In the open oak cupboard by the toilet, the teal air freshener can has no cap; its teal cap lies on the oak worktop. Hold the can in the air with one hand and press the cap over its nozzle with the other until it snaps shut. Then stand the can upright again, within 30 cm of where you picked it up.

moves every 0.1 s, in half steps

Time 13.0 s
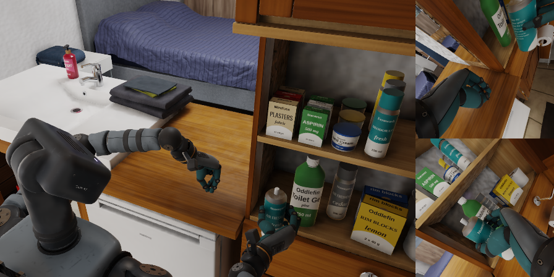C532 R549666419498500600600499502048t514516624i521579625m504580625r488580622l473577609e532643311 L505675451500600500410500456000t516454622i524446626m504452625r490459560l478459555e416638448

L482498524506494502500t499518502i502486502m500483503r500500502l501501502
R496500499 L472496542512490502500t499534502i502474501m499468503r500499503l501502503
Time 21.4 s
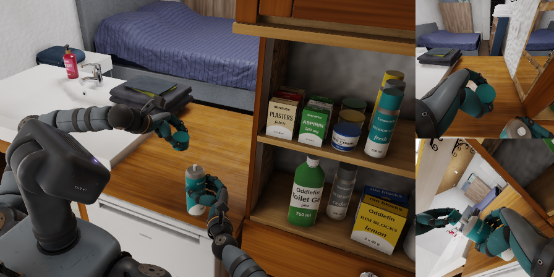C532 R497664442427501568568497573048t516516624i521579625m504580625r488580622l474576609e541659331 L487641463562578501490509401039t514481624i525430625m507425625r490457556l478458551e389623448

L534478420482498469500e521496498
L529488429486500477500
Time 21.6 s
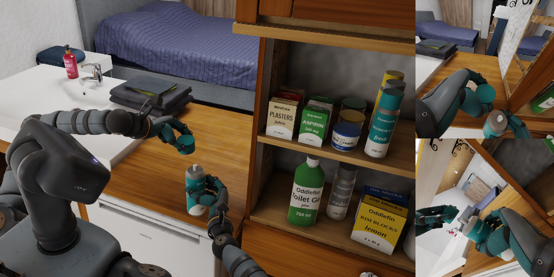C532 R497664442427501568568497573048t516516624i521579625m504580625r488580622l474576609e541659331 L491639454571570497492504400039t514482624i524430625m507424625r490457556l478458551e391623447

L523496442492500485500
L515504459496500492500
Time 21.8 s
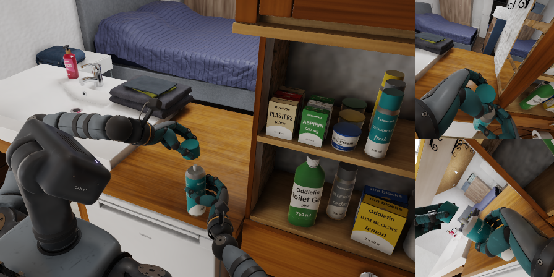C532 R497664442427501568568497573048t516516624i521579625m504580625r488580622l474576609e541659331 L494638447575566494492501400039t514482624i524430625m507425625r490457556l478458551e394622447

L509508471
L504508482
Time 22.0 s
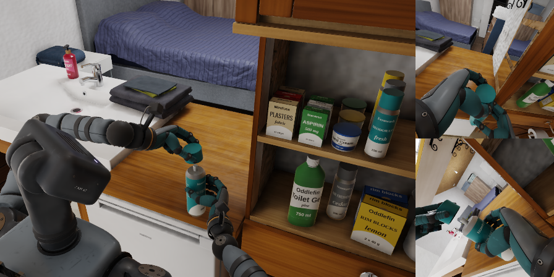C532 R497664442427501568568497573048t516516624i521579625m504580625r488580622l474576609e541659331 L496639444576565494492500400039t514482624i524430625m507425625r490457556l478458551e396622447

L501504492
hold
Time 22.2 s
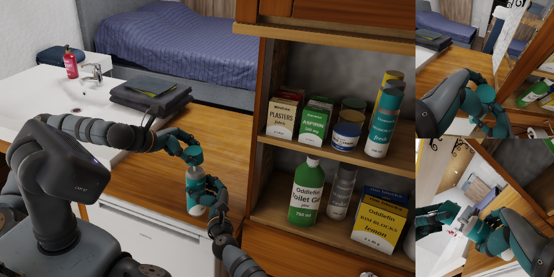C532 R497664442427501568568497573048t516516624i521579625m504580625r488580622l474576609e541659331 L496639443576565494492500400039t514482624i524430625m507425625r490457556l478458551e397622447

hold
Rt502549480l499499500 L496500499
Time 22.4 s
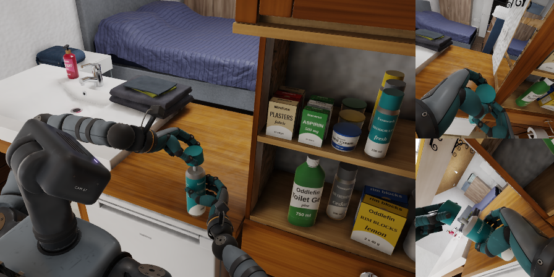C532 R497664442427501568568497573048t516516624i521579625m504580625r488580622l474576609e541659331 L496640443576565494492500400039t514482624i524430625m507425625r490457556l478458551e397622447

hold
hold
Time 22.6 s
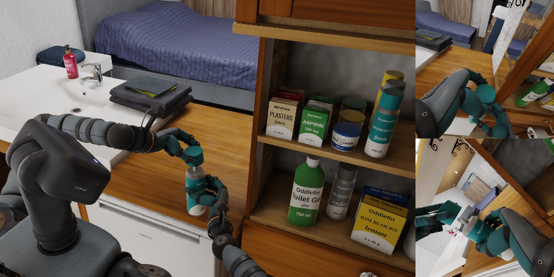C532 R497664442427501568568497573048t515516624i521579625m504580625r488580622l473577609e541659331 L496640443576565494492500400039t514482624i524430625m507425625r490457556l478458551e397622447

hold
hold
R498500499
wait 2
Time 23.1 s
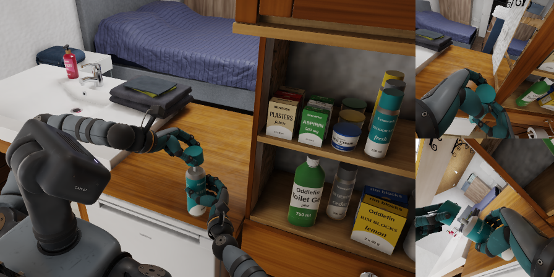C532 R497665442427501568568497573048t515516624i521579625m504580625r488580622l473577609e541659331 L496640443576565494492500400039t514482624i524430625m507425625r490457556l478458551e397622447

hold
R497498497 L499502497
L499504497499500504500
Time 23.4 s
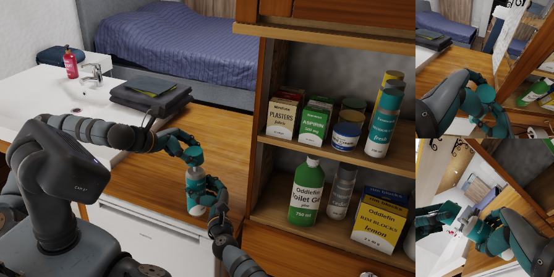C532 R497665442427501568568497573048t515516624i521579625m504580625r488580622l473577609e541659331 L496640443576565494492500400039t514482624i524430625m507425625r490457556l478458551e397622447

L499508497499500508500
L501510496499500508500
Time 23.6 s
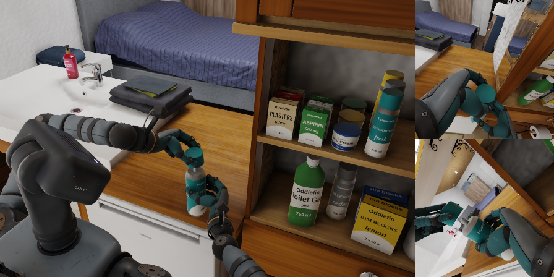C532 R497665441427501568568497573048t515516624i521579625m504580625r488580622l473577609e541659331 L496641443573568493492499400039t514482624i524430625m507425625r490457556l478458551e398622446

L501512496499500508500
L499514497499500508500t505465489m499520493
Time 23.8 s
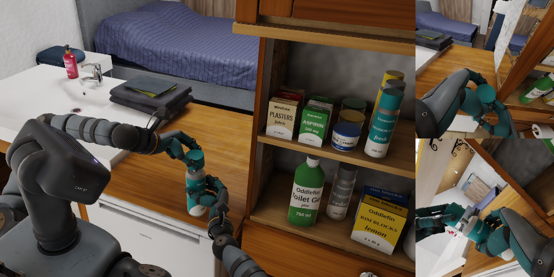C532 R497665441427501568568497573048t515516624i521579625m504580625r488580622l473577609e541659331 L497643442571570493491499400039t514482624i524430625m507425625r490457556l478458551e399621446

L499514497500500506500
L498514499501500504500
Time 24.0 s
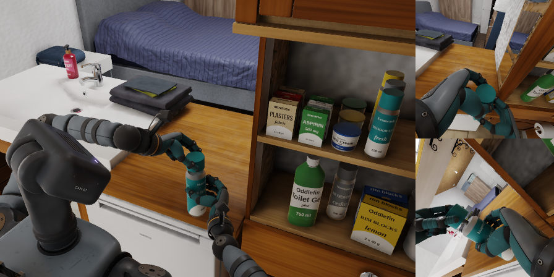C532 R497665441427501568568497573048t515516624i521579625m504580625r488580622l473577609e541659331 L497645442569572493492499400040t515482624i524430625m506425625r490457556l478458551e400621446

L498514499
L496516499
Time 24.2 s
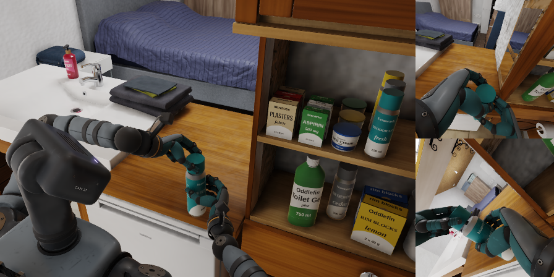C532 R497665441427501568568497573048t515516624i521579625m504580625r488580622l473577609e541659331 L497646442569572493492499400040t515482624i524430625m506425625r490457556l478458551e401622446

L497516497
L496518499
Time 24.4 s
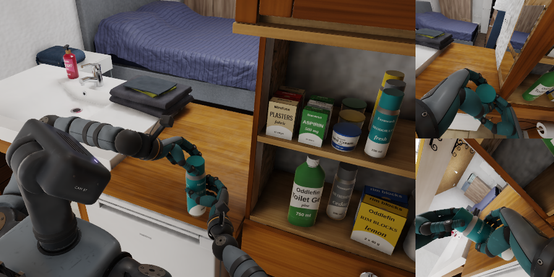C532 R497665441427501568568497573048t514516624i521579625m504580625r488580622l473577609e541659331 L497648442569572493492499400040t515482624i524430625m506425625r490457556l478458551e401623447

L496518499e501504503
L496522499t504460486i498520494m499521492e501504503
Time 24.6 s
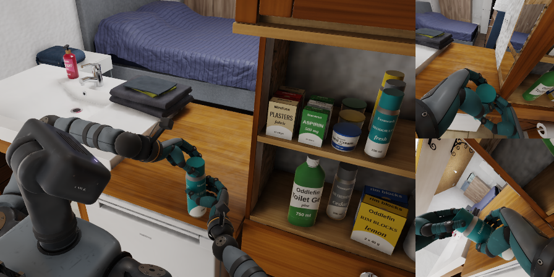C532 R497665441427501568568498573048t513516624i521579625m504580625r487580622l473577609e541659331 L497649442570571494492499400039t516482624i524430625m507425625r490457556l478458551e400623447

Rt506549480l501498500 L498526499t504456483i497523493m499523491
L498530499t504452479i496525491m499525489
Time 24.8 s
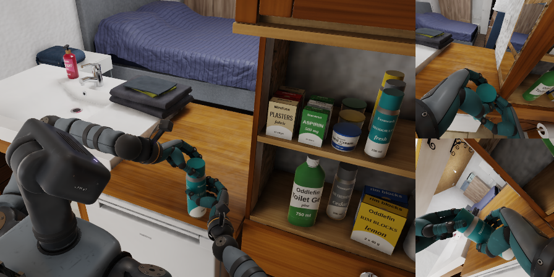C532 R497666441427501568568498573048t512516624i520579625m504580626r487580622l473577609e541659331 L497650442570571494491500400039t517482624i525430625m506426624r490457556l478458551e400624447

L496530499t503452479m499525490
L497530497t502452479
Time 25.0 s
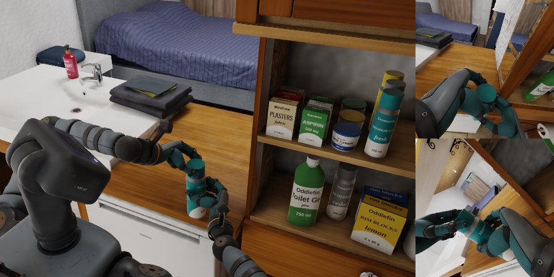C532 R497666441426501568568499574049t510516624i520579625m504580626r487580622l473576609e541659331 L497651443570571494491500400039t517482624i524430625m507426624r490457556l478458551e400624447

L497528497t503451479m499523492
hold
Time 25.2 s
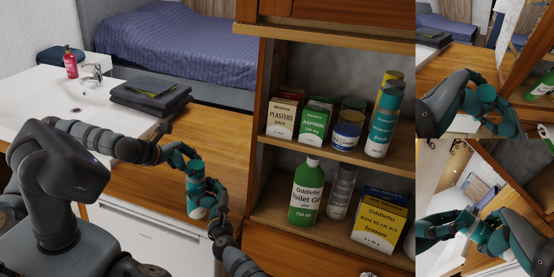C532 R497666441427501568568499573049t510516624i520579625m504580626r487580622l473576609e541659331 L497651443571571494491501400039t518482624i524430625m507426624r490457556l478458551e400624448

hold
L499510497
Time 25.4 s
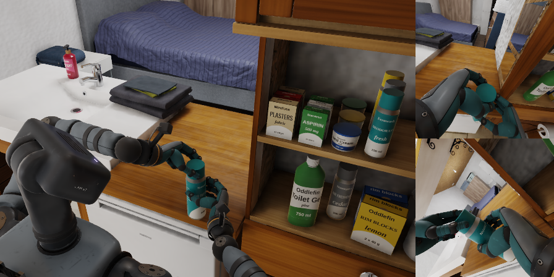C532 R497666441427501568568499573049t509516624i520579625m504580626r487580622l473576609e541659331 L497651443570571494492500400039t518482624i524430625m507426624r490457556l478458551e400624448

L499496496
L499486496
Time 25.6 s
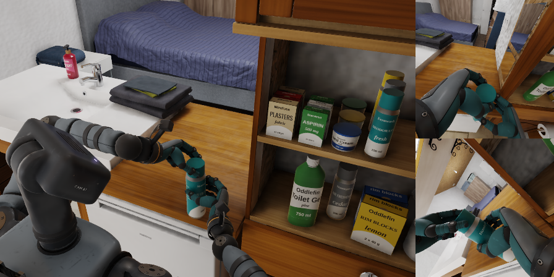C532 R497665441427500568568498573049t511516624i520579625m504579625r488579622l473576609e541659331 L497650443570572494492500400039t517481624i523430625m506425624r490457556l478458551e400624447

L499480496
L497486497
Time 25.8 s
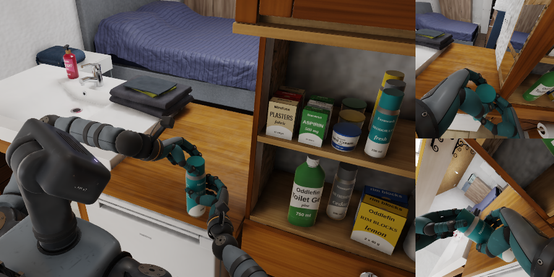C532 R497664441427500568568497573049t513515624i521579625m505579625r488579622l474576609e541659331 L497648443569572494492499400039t515481624i523430625m506425624r490457556l478458551e401623447

L497492497t505454481i498524492m499523492
hold
Rt505550480i499472493m499485496l499499500 Lt506452479i497525491m500524491
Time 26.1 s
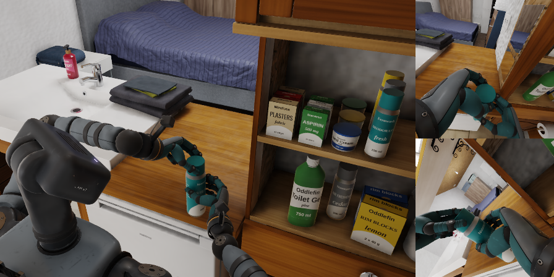C532 R497664441427500568568496573049t513515624i521579625m505579625r488579622l474576609e541659331 L497648443569572494492499400039t515481624i524430625m505425624r490457556l478458551e401623447

L496498499500500500500
hold
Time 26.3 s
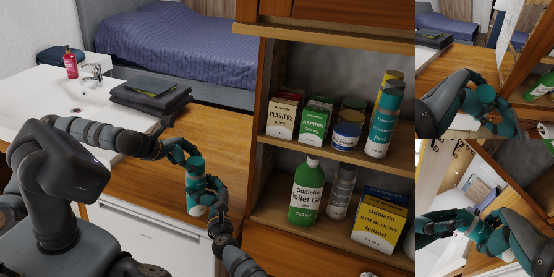C532 R497664441427500568568496573049t513515624i521579625m504579625r488579622l473575609e541659331 L497648443569572494492499400039t515481624i523430625m506425624r490457556l478458551e401623447

hold
Rt504550480l501498500
Lt506458484i498522493m500521493
Lt502481496i499509498m500509498
Lt500501500i500499500m500500501
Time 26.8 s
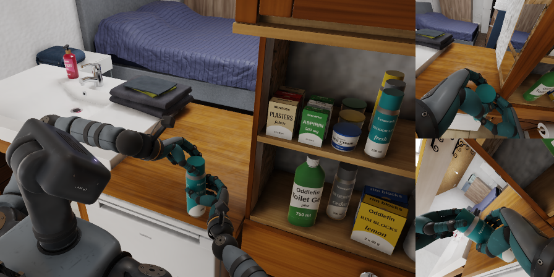C532 R497664441427500568568497573049t513515624i521579625m504579625r488579622l474575609e541659331 L497648443569573494492499400039t516482624i524430625m506425625r490457556l478458551e401623447

Lm500499500
Lt500501500i500499500m500499500
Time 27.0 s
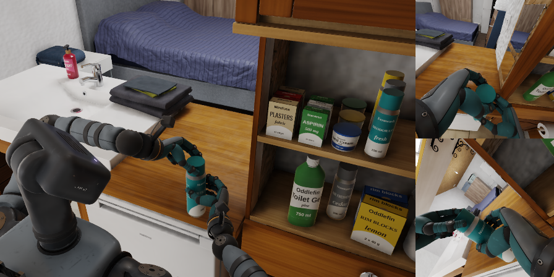C532 R497664441427500568568497573049t512515624i521579625m504579625r488579622l474575609e541659331 L497648443569572494492499400043t515484624i523428626m506423625r490457556l478458551e401623447

Lt500501500i500498500m500499500
L496500499t500504500i500495500m500496500
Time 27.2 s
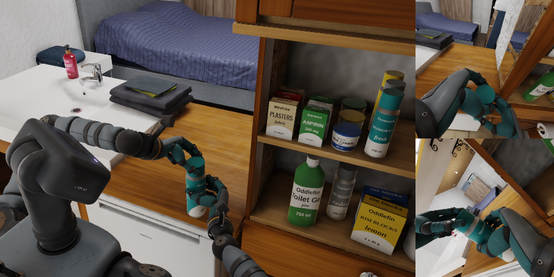C532 R497664441427500568568497573049t512515624i521579625m504579625r488579622l473575609e541659331 L497648443569572494492499400045t515484624i523427626m506422625r490457556l478458551e401623447

Rt504550480l501499500 Lt500509499i500489499m500489499r500501502l500501501
Lt500510500i500487500m501485500r500502506l501502505
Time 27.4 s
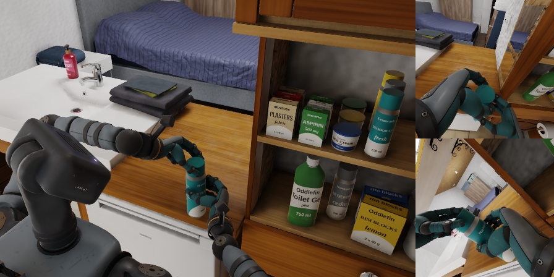C532 R497665441427501568568497573049t511516624i521579625m504579625r488579622l474575609e541659331 L497648443569572494492499400052t515488624i523423625m506418625r490457556l478458551e401623447

Lt500506500m500491500r500502504l500502504
Lm500498500r500502507l501501506
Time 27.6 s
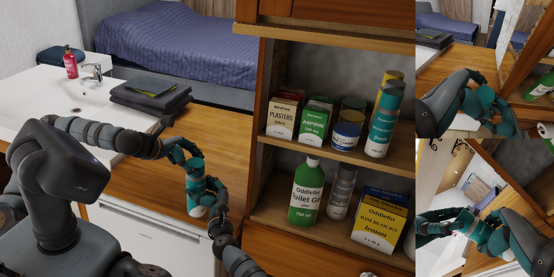C532 R497665441427501568568497573049t511516624i521579625m504579625r488579622l474576609e541659331 L497648443569572494492499400067t515494624i524414626m506409625r490459560l478460554e401623447

Li500499500m500504500
Lm500504500r500501505l501500504
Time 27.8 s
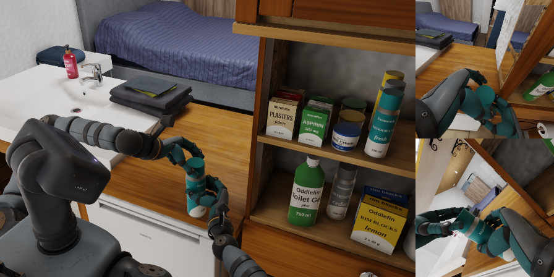C532 R497665441427501568568497573049t510516624i521579625m504579625r488579622l474576609e541659331 L497648443569572494492499400067t515494624i524413626m506410625r490460564l479461557e401623447

L492492499r500500502
L486480498
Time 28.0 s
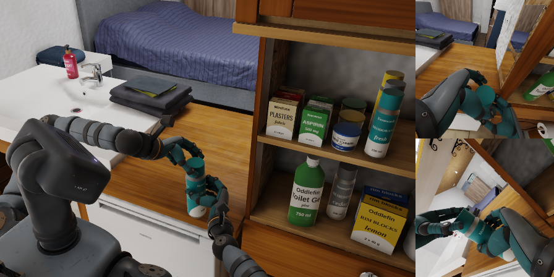C532 R497665441427501568568497573049t510516624i521579625m504579625r488579622l474576609e541659331 L497647443569572494492499400066t515494624i524413626m506413625r490460566l479461559e400622447

R501498496500502500500 L475466498
R506498494500504500500 L464458501
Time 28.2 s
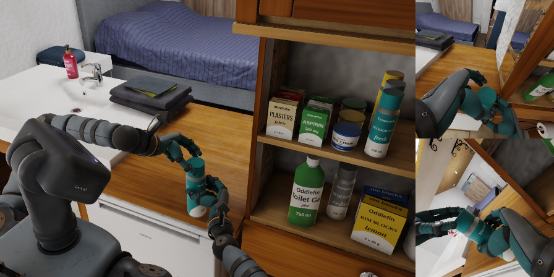C532 R498665441427501568568497573049t510516624i521579625m504579625r488579622l474576609e541659331 L495644443569572494492499400066t515494624i524413626m506413625r490460566l479461559e399621446

R521500486500510500500 L453454504t500499500
R538500479500518500500 L444456505
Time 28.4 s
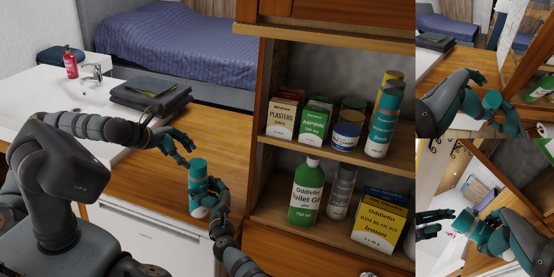C532 R500665440429501571571497571049t510516624i521579625m504579625r488580622l474576609e540658329 L490639443569572494492499400066t515494624i524413626m506413625r490460566l479461559e394620446

R556500469500526500500 L439466506
R569500461500532500500 L439476508
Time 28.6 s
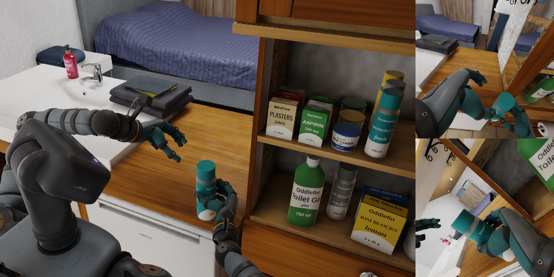C532 R507665437437500577577498563049t510516624i521579625m504579625r488580622l474576609e539654324 L483635444569572494492499400065t515493624i524413626m506413625r490460566l479461559e388620446

R576502459500534500500 L447486508e448506498
R578502458500534500500 L456490507
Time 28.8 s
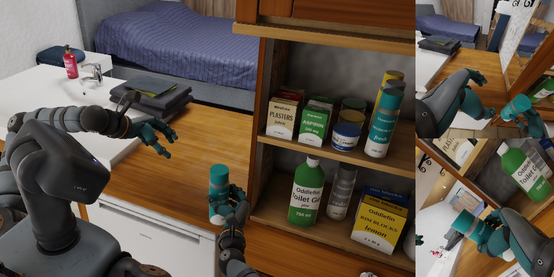C532 R516665433447501585585498553048t510516624i521579625m504579625r488580622l474576609e536650319 L477633445569572494492499400065t515493624i524413626m506413625r490460566l479461559e383620445

R580502458500536500500 L469494505
R580502460498536499500 L482496503
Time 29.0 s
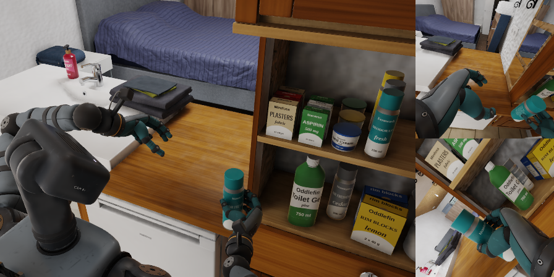C532 R525665428459501591591498541048t510516624i521579625m504579625r488580622l474576609e534646315 L474632446569572494492499400065t515493624i524413626m506413625r490460566l479461559e379621445

R580502460499536502500 L491498501
R580502460500536500500
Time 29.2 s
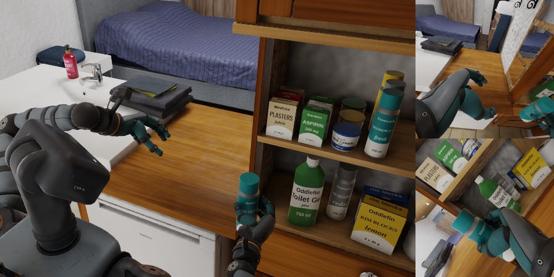C532 R533666425469501595595498531048t510516624i521579625m504579625r488580622l474576609e532643312 L473632446569572494492499400065t515493624i524413626m506413625r490460566l479461559e379621445

R580502460500536500500 L496500499
R578500460500536500500e491496489
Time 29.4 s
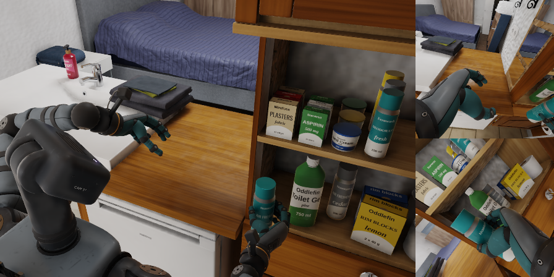C532 R545666420486501599599498514048t510516624i521579625m504579625r488580622l474576609e531641310 L473632446569572494492499400065t515493624i524413626m506413625r490460566l479461559e379621445

R578500460500536500500
R578500460500536500500
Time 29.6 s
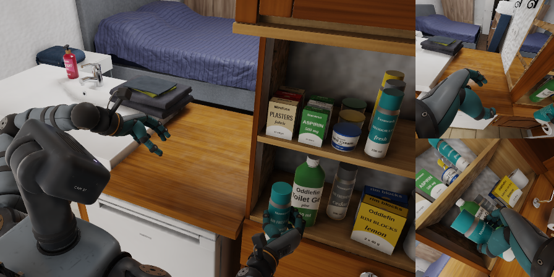C532 R554666415499501600600499501048t510516624i521579625m504579625r488580622l474576609e529641309 L473632446569572494492499400065t515493624i524413626m506413625r490460566l479461559e378621445

R579500462498536499500
R579500464500536500500
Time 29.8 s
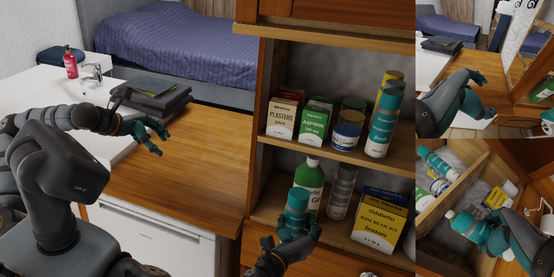C532 R564667411513502599599498487048t510516624i521579625m504579625r488580622l474576609e529640309 L473632446569572494492499400065t515493624i524413626m506413625r490460566l479461559e378621445

R574502471499534502500t504549480m501485496r500493499l500499500
R569502480499534502500
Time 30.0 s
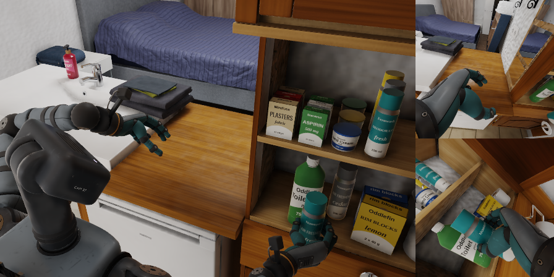C532 R573667408526502597597499474048t510516624i521579625m504579625r488580622l474576609e530641310 L473632446569572494492499400065t515493624i524413626m506413625r490460566l479461559e378621445

R560500502500532500500
R550502526501530498500
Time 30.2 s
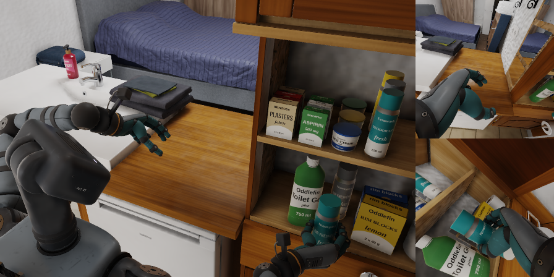C532 R581667407538502593593499462048t508516624i521579625m505580625r488580622l474577609e533644313 L473632446569572494492499400065t515493624i524413626m506413625r490460566l479461559e378621445

R540502546500526500500
R530502558500520500500
